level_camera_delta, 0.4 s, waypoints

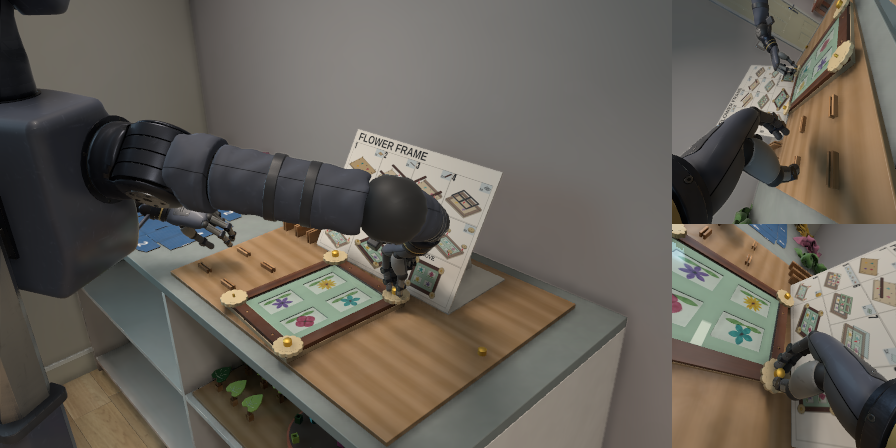R 95 691 1088, 0 100 0, -37 0 93, 11, tips 15 33 125, 25 58 126, 6 60 125, -10 43 56, -22 42 51. L -309 672 1285, 50 82 28, -84 38 39, 48, tips 15 -15 124, 23 -78 125, 6 -79 125, -10 -40 66, -21 -39 60. Base. Camera 748, -2 44 90, 100 5 0

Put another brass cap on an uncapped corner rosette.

R500501500500500500507t500497500i500506500m500503500r500498502l500499502 L500500500500500500501t501501500i500499500m500500500r500500500l500500500 B500500500
